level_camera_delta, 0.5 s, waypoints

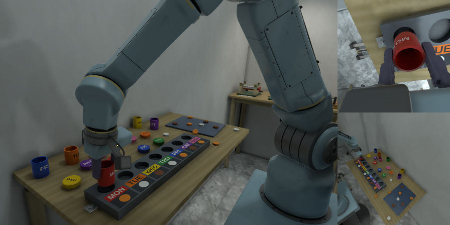R -151 267 417, -15 98 10, 57 0 82, 39. Base. Camera 343, 1 28 96, 100 -3 0

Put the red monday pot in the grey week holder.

R498530500500500500494 B500499500
